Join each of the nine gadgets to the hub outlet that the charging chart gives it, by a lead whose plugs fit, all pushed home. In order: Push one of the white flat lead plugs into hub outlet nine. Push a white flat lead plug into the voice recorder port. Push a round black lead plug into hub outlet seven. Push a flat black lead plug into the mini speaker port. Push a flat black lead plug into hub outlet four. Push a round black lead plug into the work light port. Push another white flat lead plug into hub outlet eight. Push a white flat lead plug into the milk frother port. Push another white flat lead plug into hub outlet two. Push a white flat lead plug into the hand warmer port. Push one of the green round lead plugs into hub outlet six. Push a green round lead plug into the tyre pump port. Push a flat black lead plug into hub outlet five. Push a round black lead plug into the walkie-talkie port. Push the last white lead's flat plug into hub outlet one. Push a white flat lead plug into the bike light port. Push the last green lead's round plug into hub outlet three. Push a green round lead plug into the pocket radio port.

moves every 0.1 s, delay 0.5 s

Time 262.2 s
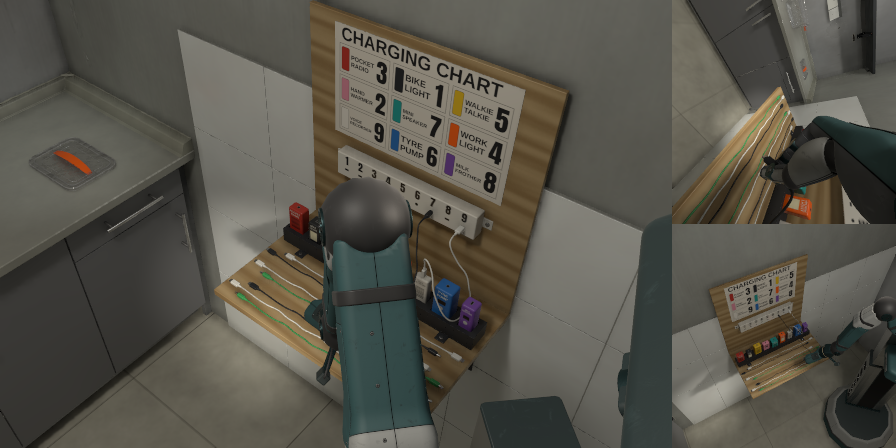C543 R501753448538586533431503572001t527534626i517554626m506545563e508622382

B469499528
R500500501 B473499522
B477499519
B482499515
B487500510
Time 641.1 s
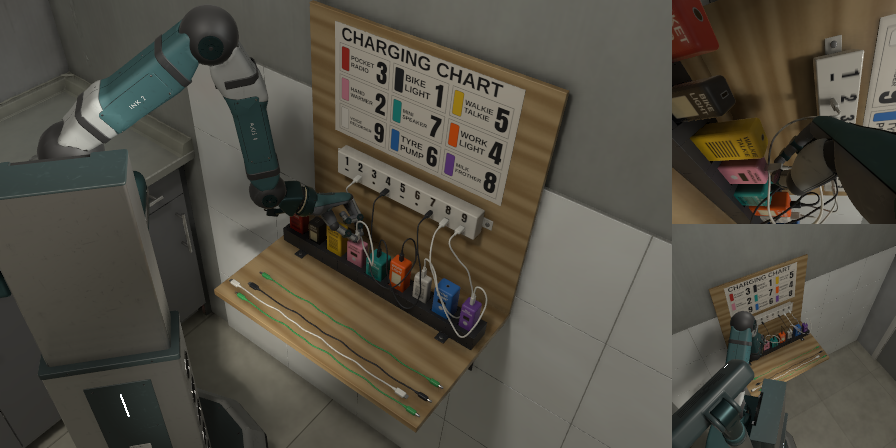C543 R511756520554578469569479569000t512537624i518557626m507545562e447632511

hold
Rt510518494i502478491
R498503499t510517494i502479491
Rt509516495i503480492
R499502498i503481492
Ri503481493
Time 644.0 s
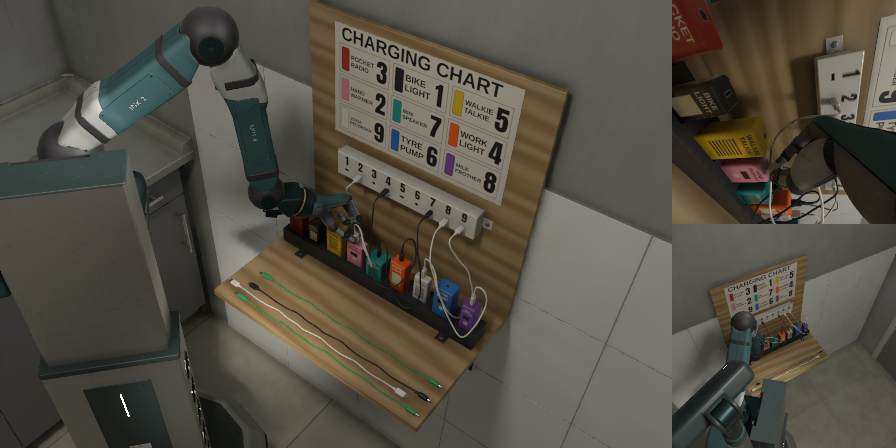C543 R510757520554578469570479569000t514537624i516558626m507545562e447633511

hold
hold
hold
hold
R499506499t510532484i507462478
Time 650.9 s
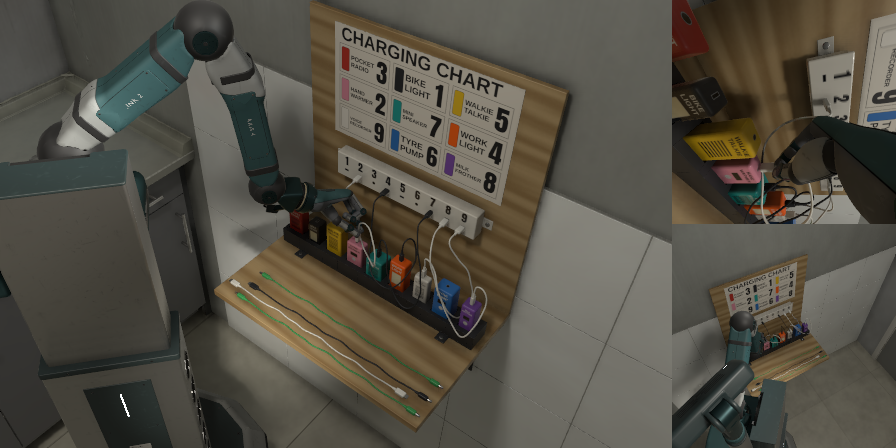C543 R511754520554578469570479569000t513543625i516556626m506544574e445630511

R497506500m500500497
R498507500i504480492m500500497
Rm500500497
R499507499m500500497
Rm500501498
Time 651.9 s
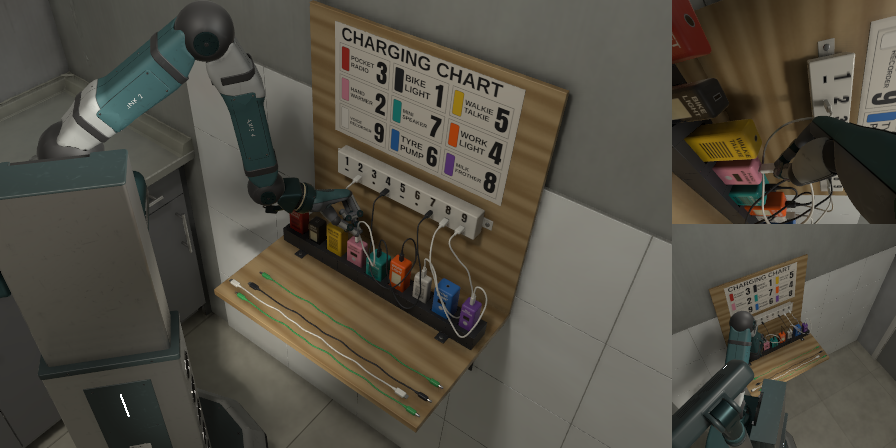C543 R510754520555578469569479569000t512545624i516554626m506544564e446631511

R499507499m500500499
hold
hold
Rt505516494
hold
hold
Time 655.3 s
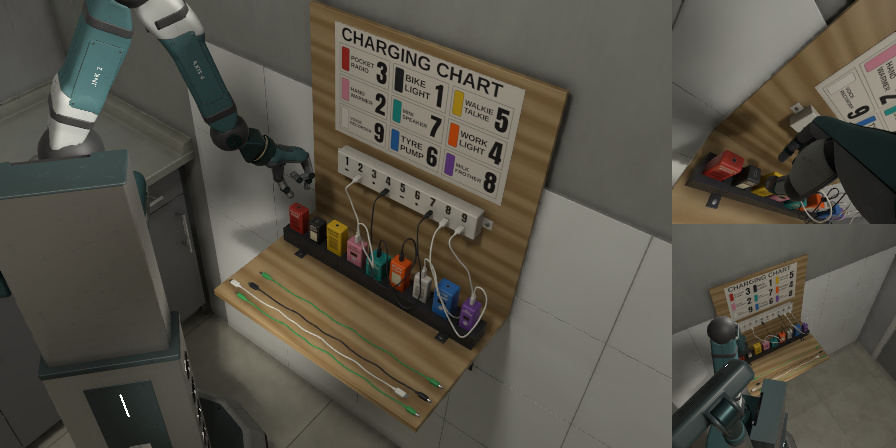C543 R479738538518598493585488552014t515526625i515568625m506543574e417608512

R500500500 B439495558
B435494561
B432494561
R500500501500500500500 B429494560
R500500500 B428494559
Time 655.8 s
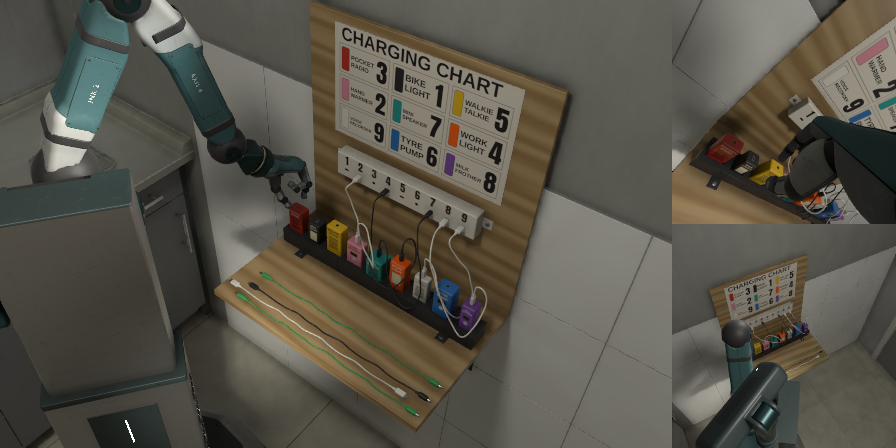C543 R477738529519598494579488560014t515526625i515568625m506543574e418608497

B429494558
B431494554
B435494550
B440495545
B445496539
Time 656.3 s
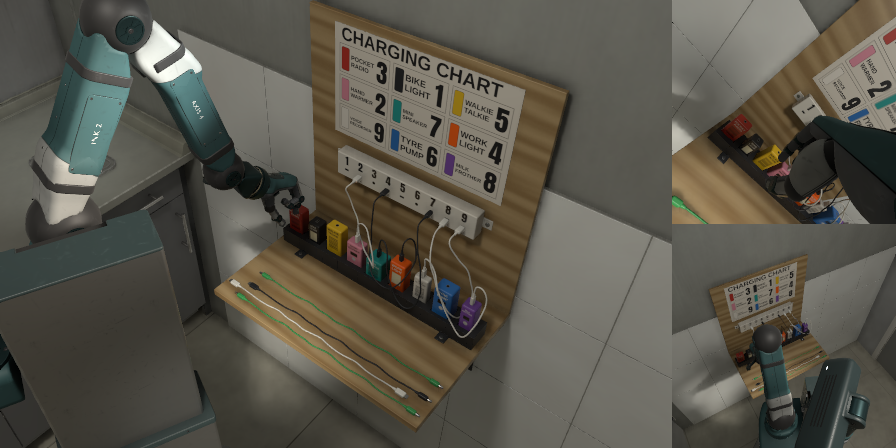C543 R474738515519598498565488575014t515526625i515568625m506543574e423608471

B452496533
B460497528
R500500501 B469497520
B478498513
B487498505
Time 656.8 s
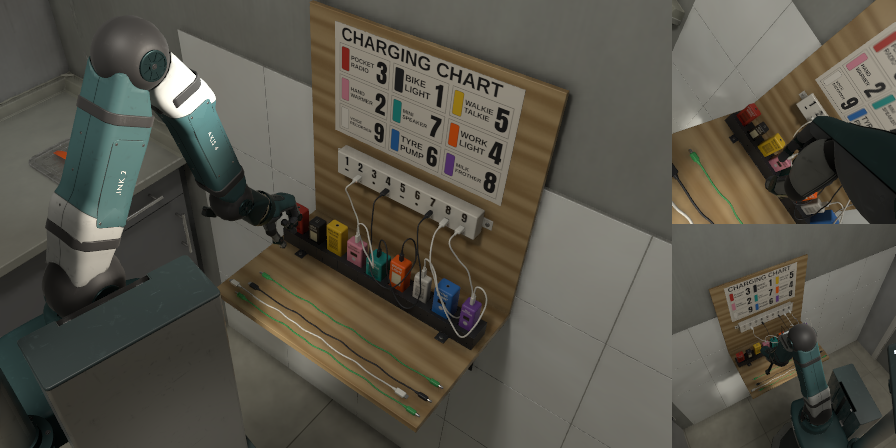C543 R475738499519598503548488587014t515526625i515568625m506543574e434608446

R500500500
hold
hold
hold
hold
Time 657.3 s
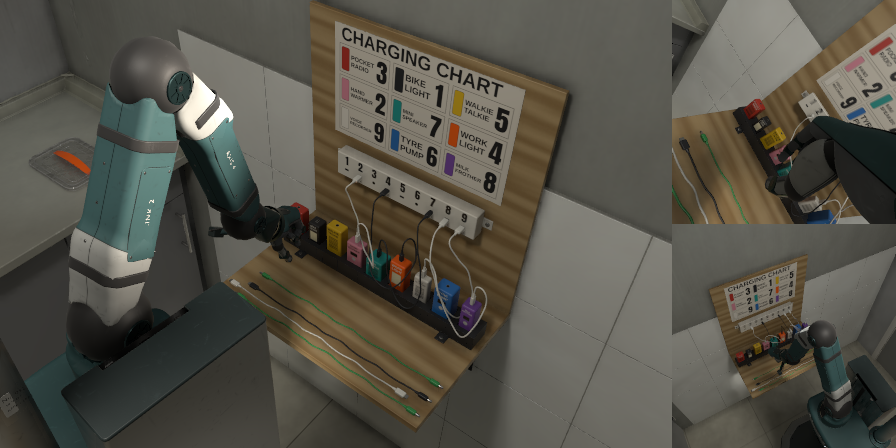C543 R478738490519598505538488592014t515526625i515568625m506543574e443608433

hold
hold
hold
hold
R497508505501502503500t500504500i500496500 B500500500
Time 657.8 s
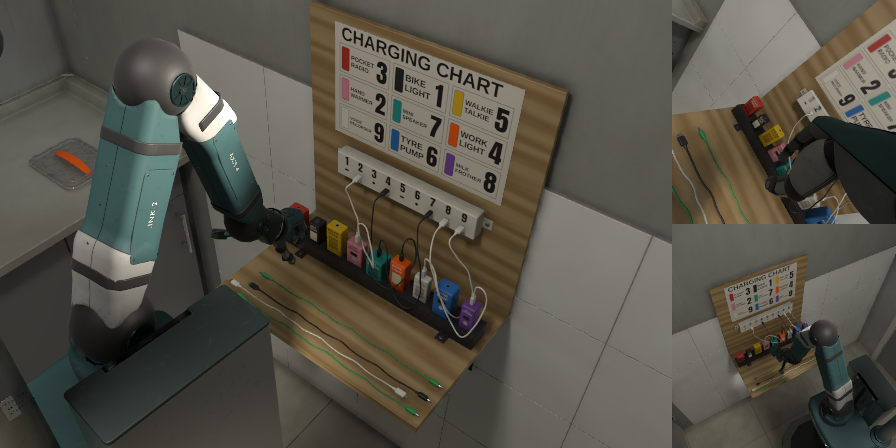C543 R479738489519598505539488592014t515526625i515568625m506543574e444608432

R493518512502504506500t500505500i500495500
R489530519503506509500t500505500i500495500
R487537524504508512500t500505500i500495500
R485540526504509513500t500505500i501495500
R484541527504510513500t500505500i501494500
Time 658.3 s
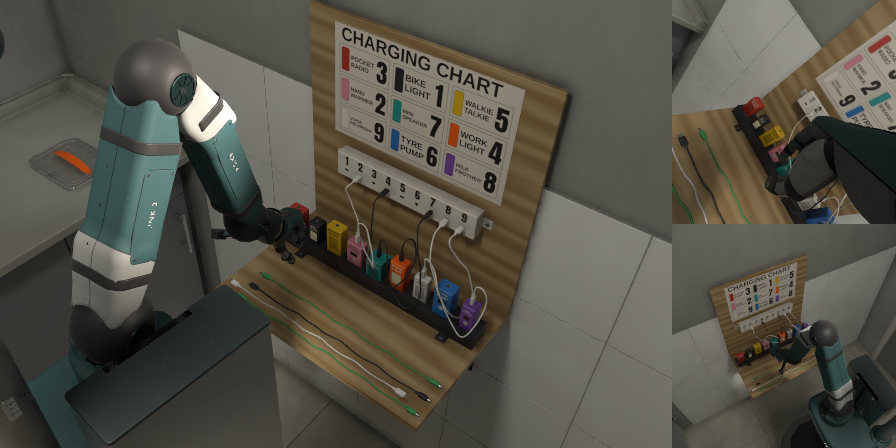C543 R479738489519598505538488592014t515526625i515568625m506543574e444608432

R483541526504510513500t500501499i500498499
R483540525503510513500t500506498i500494498m500500499
R487532521503508511500t500501500i500499500m499500500
R490523515502506507500t500506499i501495499m500500499
R494512508501503504500t501510497i502490497m500500497
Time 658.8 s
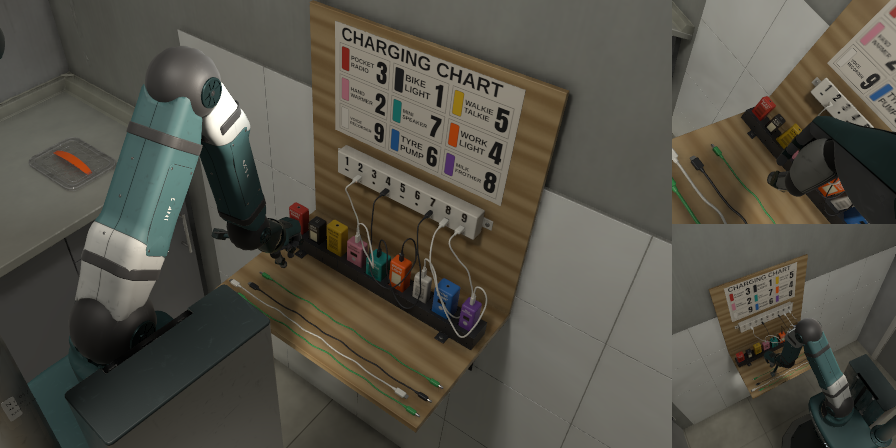C543 R473754499502600509551491586004t515533625i516560626m506543574e449619448

Rt501515494i502485494
Rt499496501i499504501m500500501
Rt500499500i500501500m500500501
R500501500i500501500m500500499
R500507500t500503499i500498499m500500497
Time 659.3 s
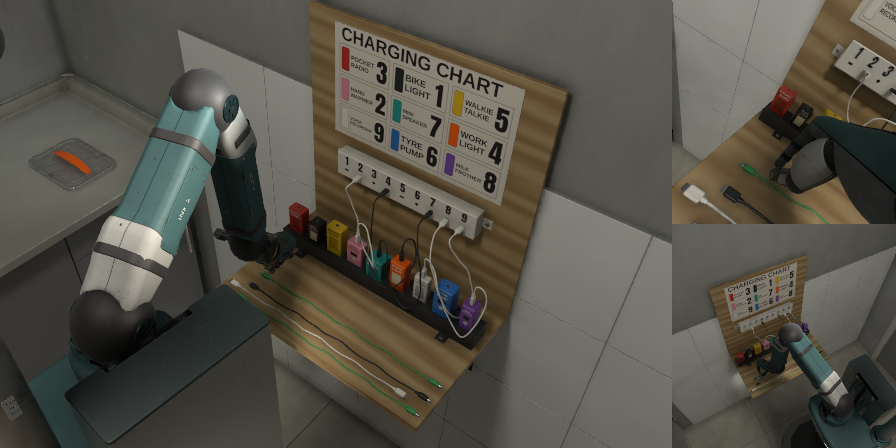C543 R465773511483598515565499576000t516539624i516555625m506543574e451636463

R500514500500499499500t501509497i501492497m500500497
R500521500t501514495i502487495m500500497
R499523501500499500500t501510497i501491497m500500497
R494517506t500501500i500499500m500500497
R488508509502499502500t500495502i499505502m500500502
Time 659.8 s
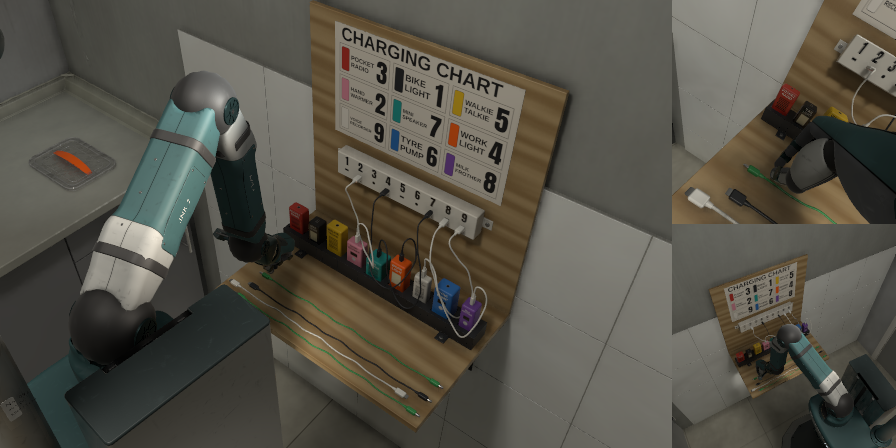C543 R464774512482597515565500576000t515540623i517553624m506544572e451637464

R485502512502500503500
R484501512502500503500m500500503
R484502513503500503500m500500502
R484502513503500503500m500500502
R483502513502500503500t501499500m500500502
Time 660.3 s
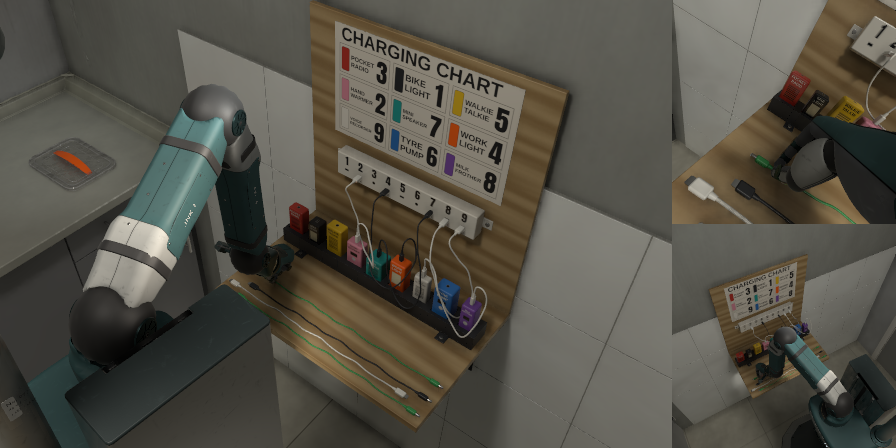C543 R463783513482597515564500577000t515542623i517552624m506544568e452646469

R483502514502500503500m500500502
R483502514503500503500t502498501i500501500m500500502
R483502514503500503500
R483503513502500503500
R484505512502500503500
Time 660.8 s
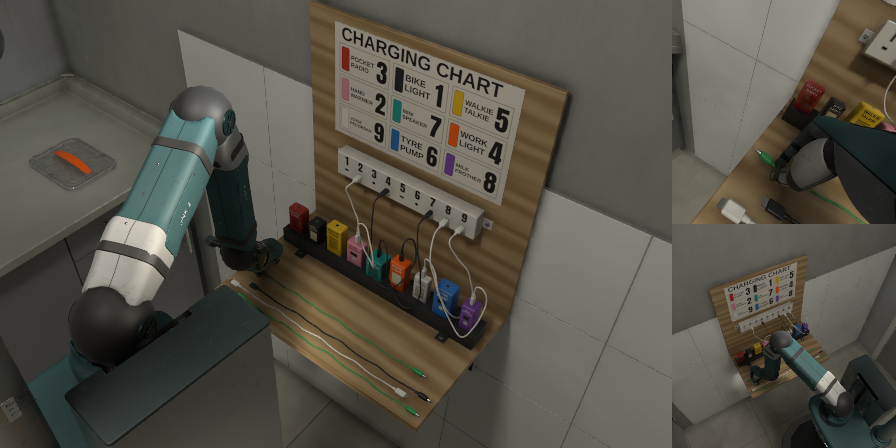C543 R456783519478596519564500577000t514539624i516556626m506544571e447647472

R487507510502500502500
R490506508502500502500t500499500i500499500
R495502504501500501500
Rt499501500
hold
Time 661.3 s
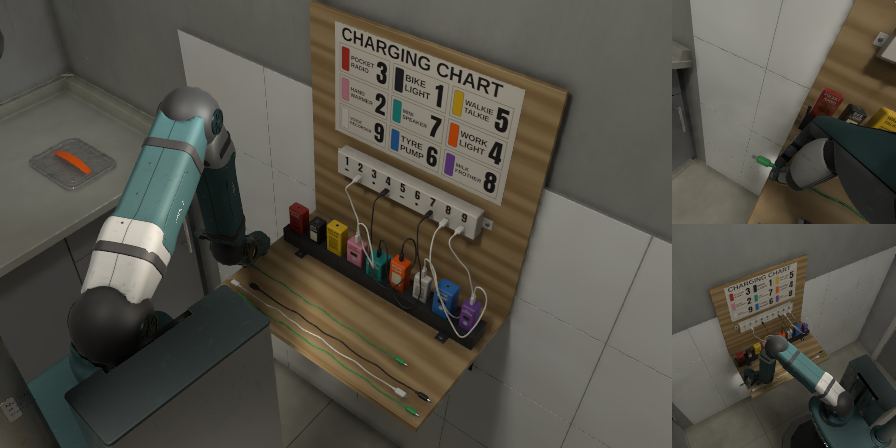C543 R447783527473593523564500577000t515539624i516557626m506544574e441649474

hold
hold
Rt500490500i499509500
Ri499510500
hold
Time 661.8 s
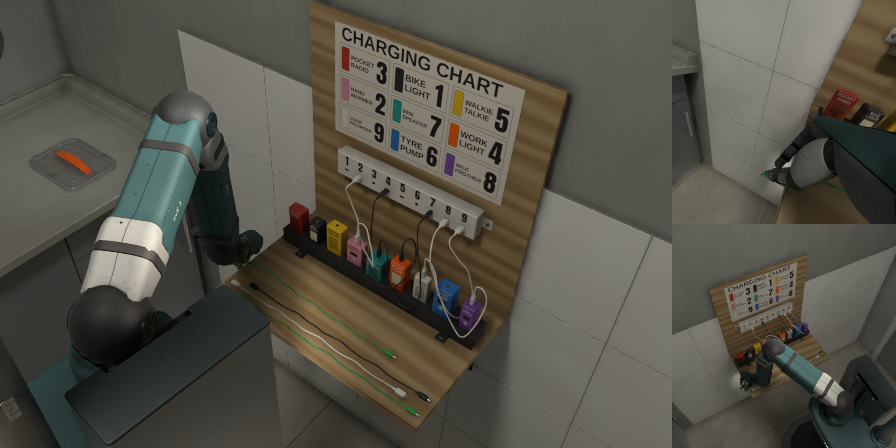C543 R443786530470592525564500577000t516537625i516556626m506544574e439652476

hold
hold
hold
hold
hold
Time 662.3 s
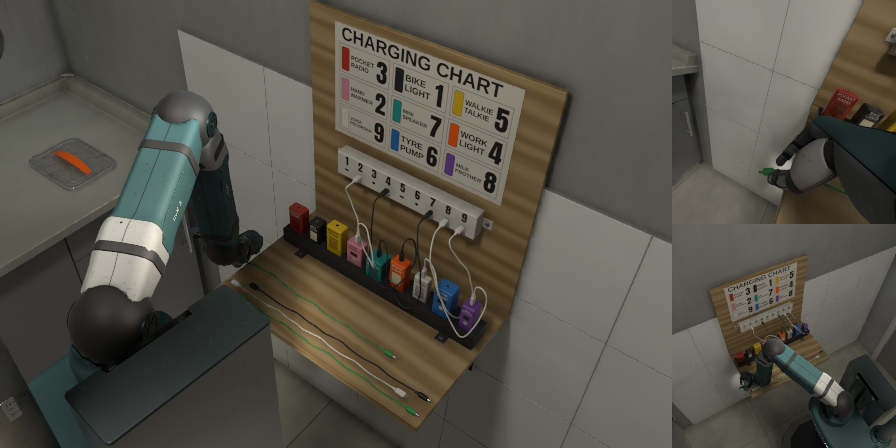C543 R443786530470592525564500577007t515531625i515562626m506544574e439652476

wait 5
R500498500t500501500i500499500
R500496500
R500494500
R500491500
R500485500
R500479499
R501473491499499499500
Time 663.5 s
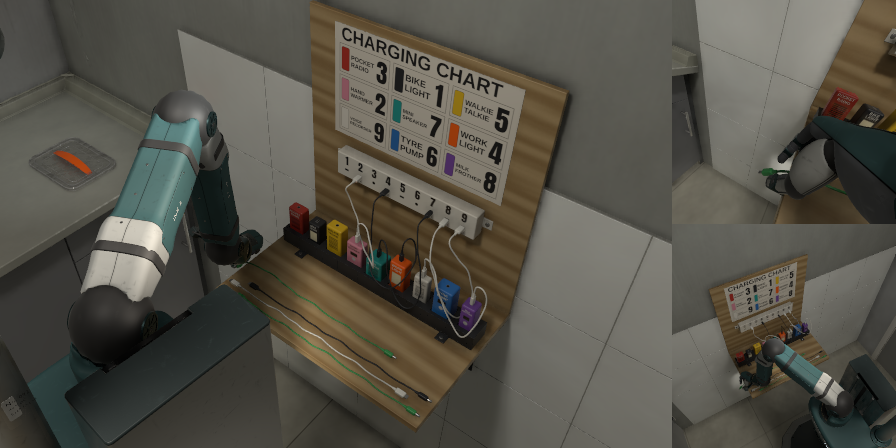C543 R443785530470592525564500577011t515529625i515565626m506544574e439652476

R503470484499498497500
R503474480499498497500
R503482482498498497500
R501491490
R500497497
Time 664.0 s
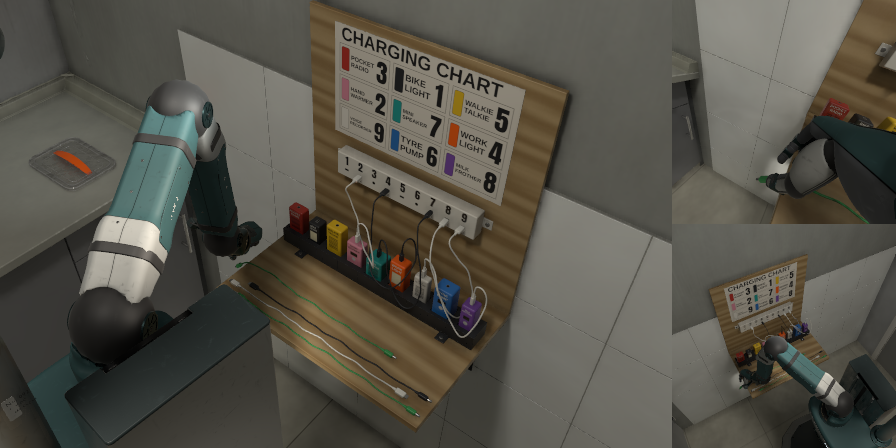C543 R443777529470592525564500577010t515529625i515565626m506544574e439646473

hold
hold
B504500498
B515500491
B531500482
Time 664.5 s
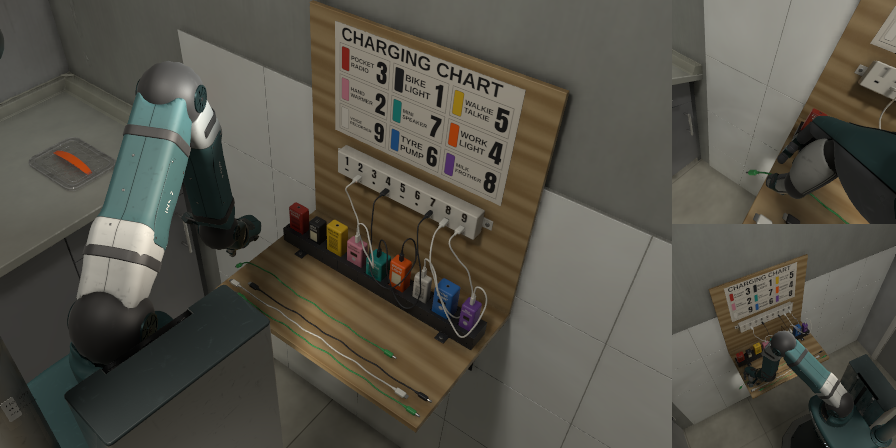C543 R445767521474594522561499579010t515529625i515565626m506544574e439634466

B545499476
R499502502 B553499471
B556499469
B553499470
B544499473
B531499481
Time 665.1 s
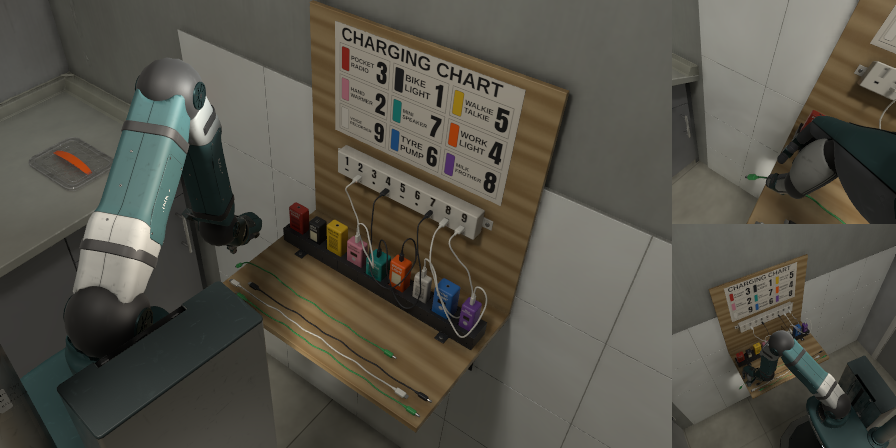C543 R444767525474594523564499577010t515529625i515565626m506544574e436634470

R500499499 B516500491
hold
hold
hold
R500500500
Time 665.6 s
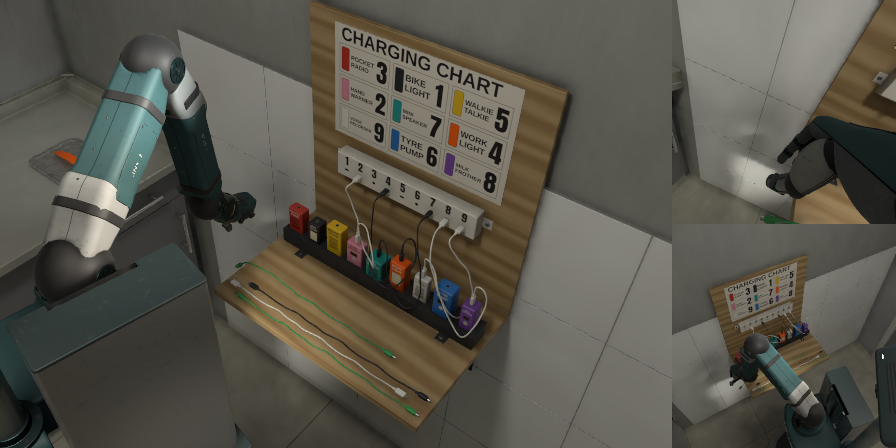C543 R440768544477594525572499570010t515529625i515565626m506544574e427634489

hold
hold
hold
hold
R501505494499499499500
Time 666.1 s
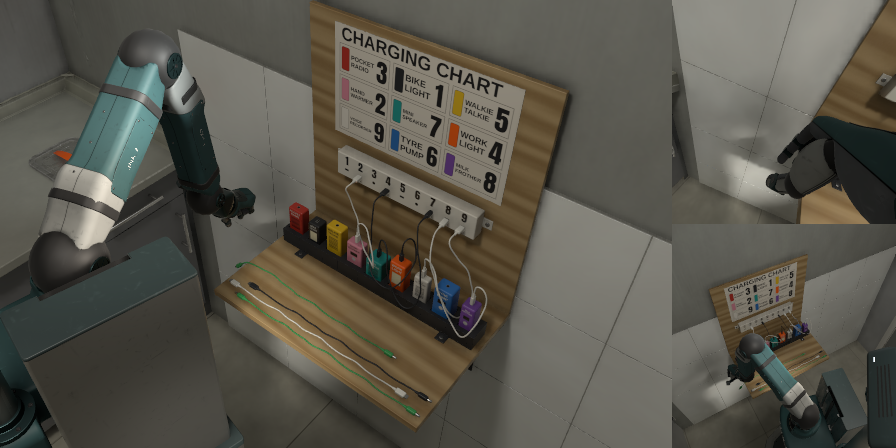C543 R440767546477594526573499569010t515529625i515565626m506544574e425634492

R502512486497498497500
R503519478496497496500
R504524473495496495500
R504526474495496495500
R504526478495497497500
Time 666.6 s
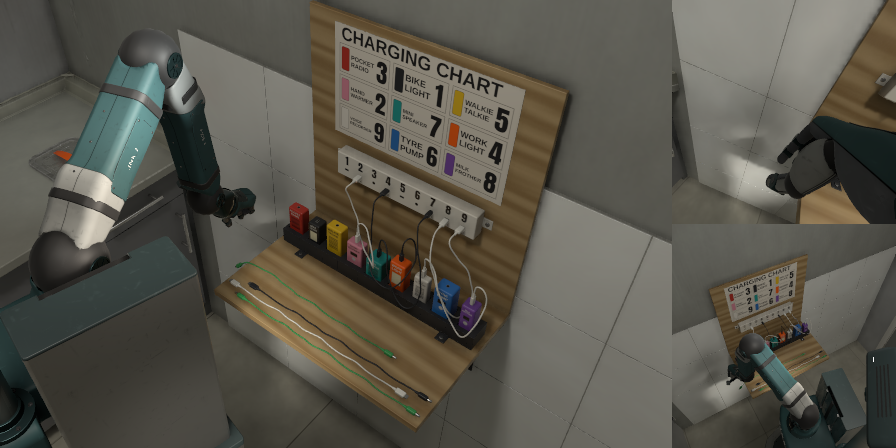C543 R440767546477594526573499569010t515529625i515565626m506544574e426634492

R503524487497498498500
R501522495
R500517499
R501512500
hold
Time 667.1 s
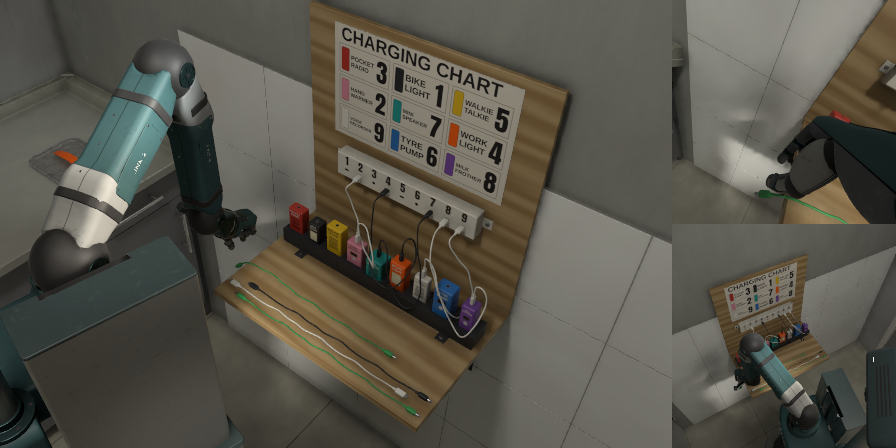C543 R442778535483597518568499573010t515529625i515565626m506544574e430640494

R500502499
hold
hold
R500503502500499500500
R499507503499498499500
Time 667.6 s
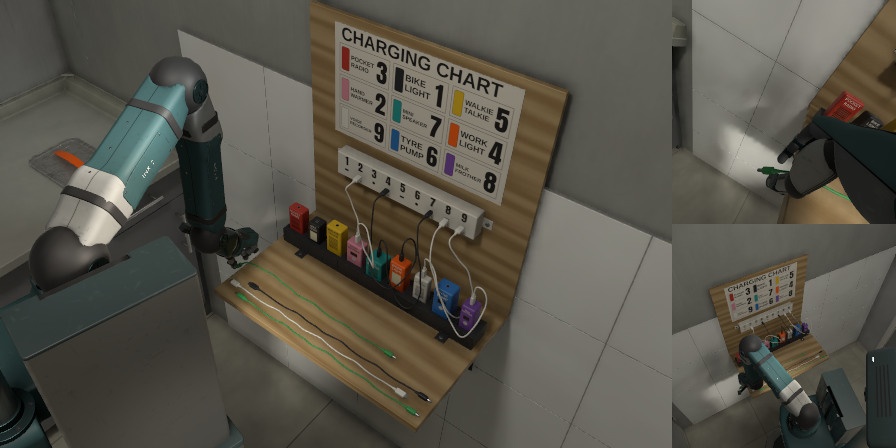C543 R442788531484598515567500574010t515529625i515565626m506544574e433649498

R498509503
R498509503499498500500
hold
hold
hold
hold
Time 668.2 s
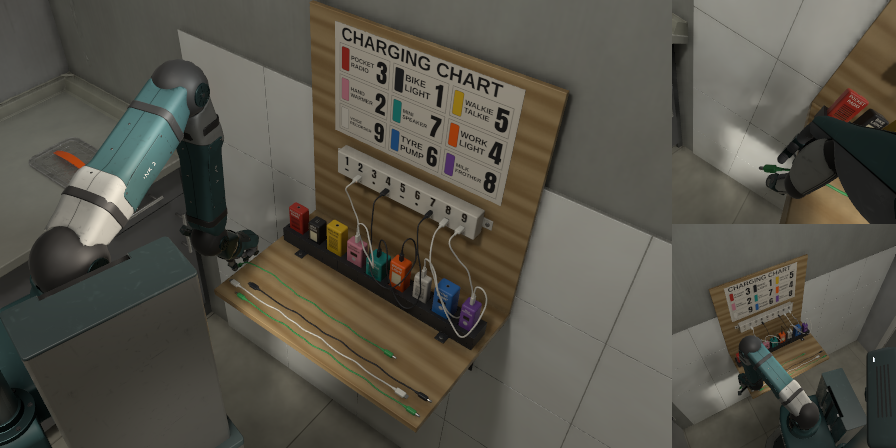C543 R442790532485598514566500575010t515529625i515565626m506544574e433651499

Rt500507500i501494500
hold
Rt500507500i501493500
Rt500506499i500493499
Ri500495500
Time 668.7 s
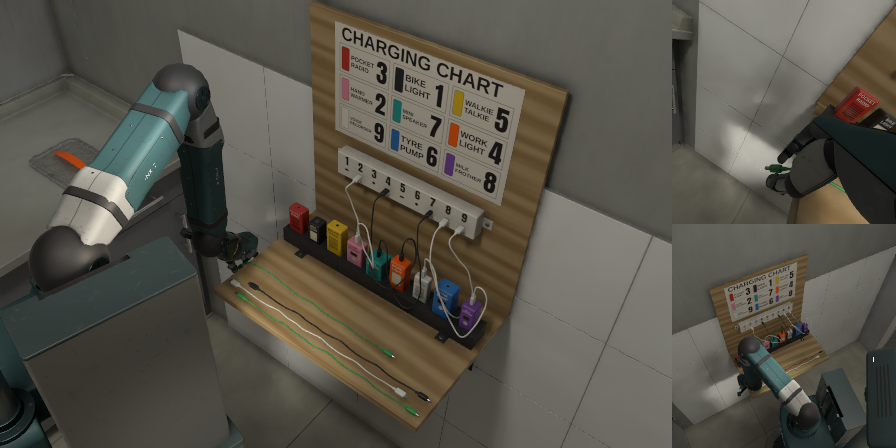C543 R442792532485598513565500576010t515529625i515565626m506544574e433653500

Rt500506498i500494498
Rt501511497i502490497m500500497
Rt501514496i502486495
Rm500500497
Rm500500497
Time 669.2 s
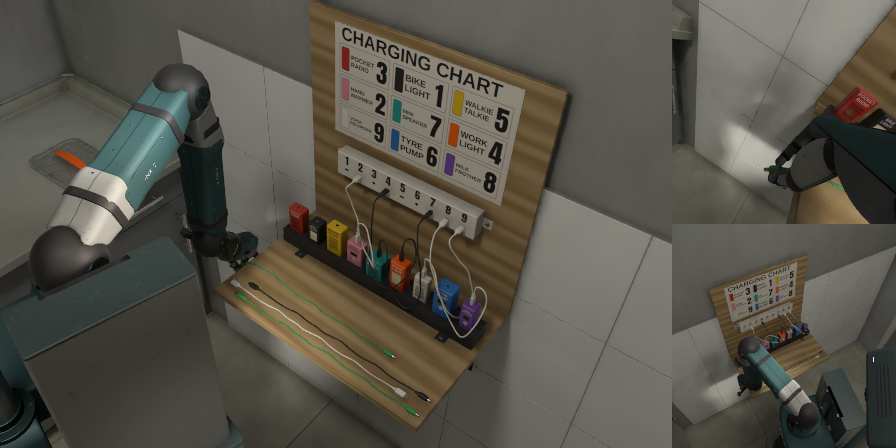C543 R442792532485598513565500576000t515536625i516558626m506544574e433653500

Rm500500497
Rm500500497
hold
Rm500500497
hold
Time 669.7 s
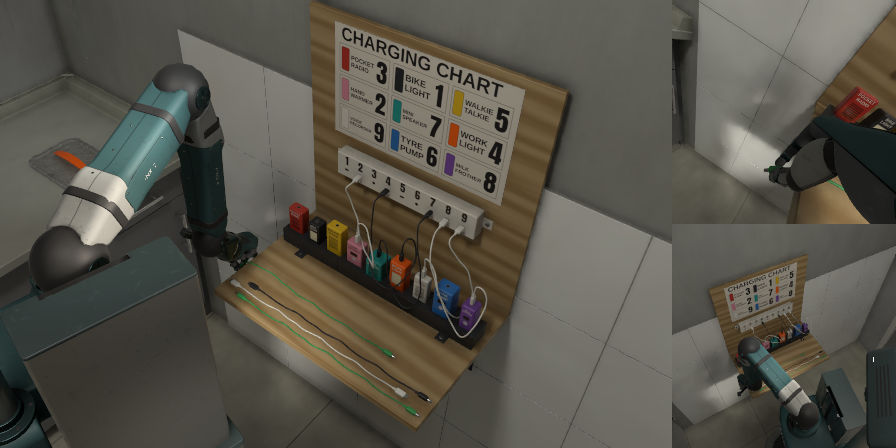C543 R442792532485598513565500576000t515537625i516557626m506544571e433653500

hold
Rm500500497
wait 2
Rt501507498i501494498m500501500
Rt500499500i500499500m500500502
Rt500498500i500502500
Rt500496500i500504500
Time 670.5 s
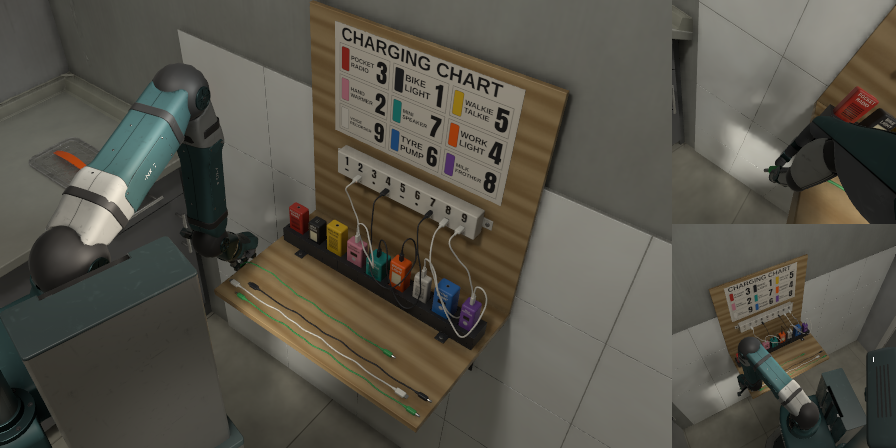C543 R442792532485598513565500576000t515537625i516557626m507544565e433653500

Rt500491499i499510499m500500502
Rm500500502
Rt500495499i499505499m500500502
Rm500500502
Ri500499500m500500502
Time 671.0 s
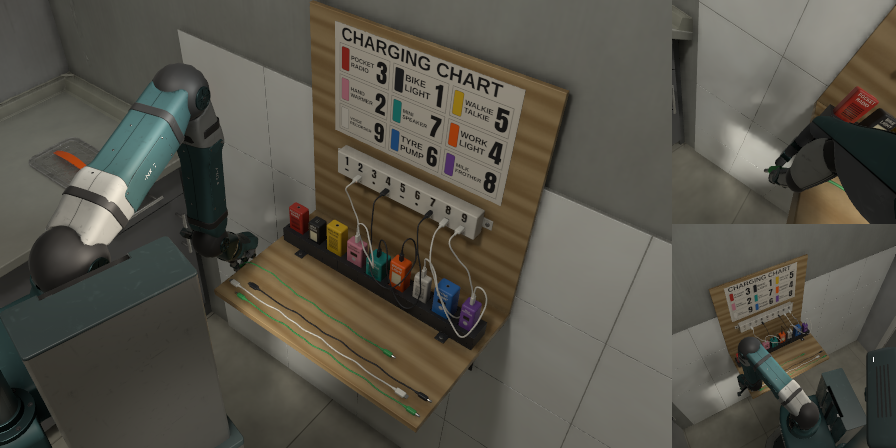C543 R442792532485598513565500576001t515535625i516558626m507544565e433653500

Rm500500502
Rm500500502
Rm500500502
Rm500500502
Rm499500502
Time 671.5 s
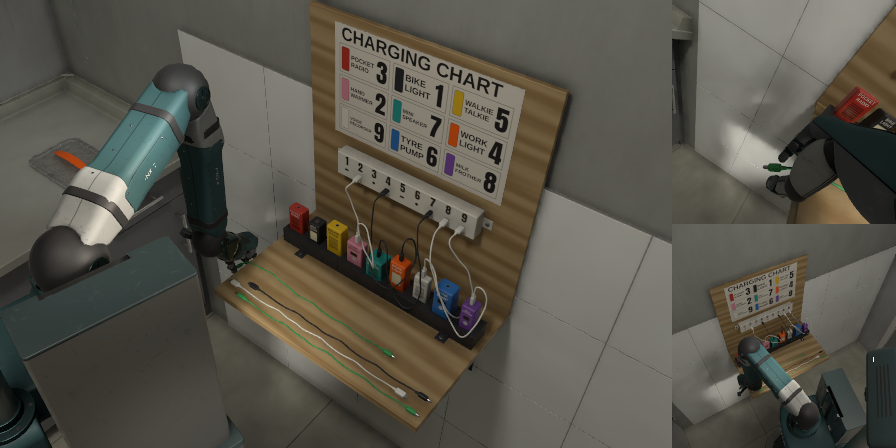C543 R442792532485598513565500576013t515527624i515567625m507544568e433653500

Rm499500502
Rm500500502
Rm500500502
Rm500500502
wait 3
R501501499500500500500
